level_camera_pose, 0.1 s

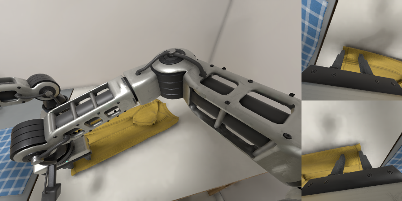R -231 404 149, -10 98 18, -87 0 -50, 42. L -297 405 266, 0 100 0, 87 0 49, 42. Base. Head -12 43. Camera 1229, 0 68 73, 100 0 0
R442601287490598518413500450042 L426601317500600500587500549042 B500500500 E500500

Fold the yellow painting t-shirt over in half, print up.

R442602287 L426602316
